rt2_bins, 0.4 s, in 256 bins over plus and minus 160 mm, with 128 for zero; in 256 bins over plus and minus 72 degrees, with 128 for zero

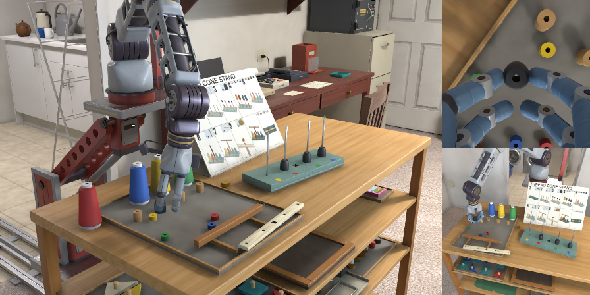R 750 -361 70, -15 -13 -98, -64 77 0, 22, tips 19 -19 147, 18 20 147, -18 11 144, -18 -11 144. Base. Camera 1521 -1093 564, -61 73 -32, 77 64 0

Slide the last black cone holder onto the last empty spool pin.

0 136 185 177 128 129 119 240 128 129 128 128 127 127 128 127 128 128 129 128 128 128 128
